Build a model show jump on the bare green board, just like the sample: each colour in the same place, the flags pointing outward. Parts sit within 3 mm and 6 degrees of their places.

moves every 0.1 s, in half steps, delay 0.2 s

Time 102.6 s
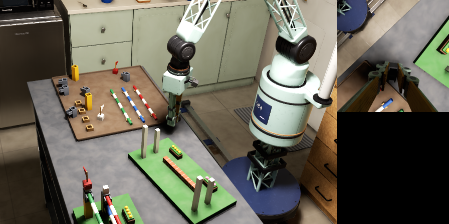C535 R522758609500600500456500410023e576575644

R529458411499510498500
R529460405497512499500
R530462404497514499500
R530464404497514499500
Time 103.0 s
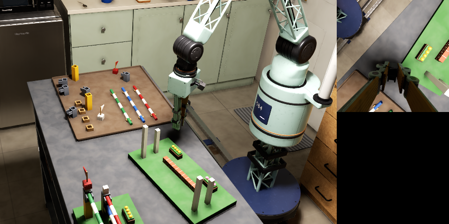C535 R527750593499600501451501413023e583573638

R530466402497514497500
R530466402497514497500
R530466402497514499500
R530466402497514499500
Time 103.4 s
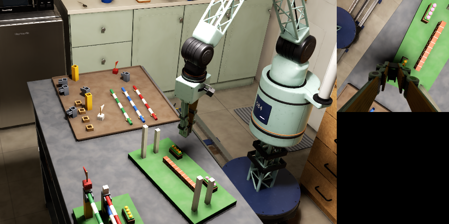C535 R534742572500600502441501419023e591572630

R530466402496514500500
R530468402496512500500
R530468402497512499500
R529470400497514499500
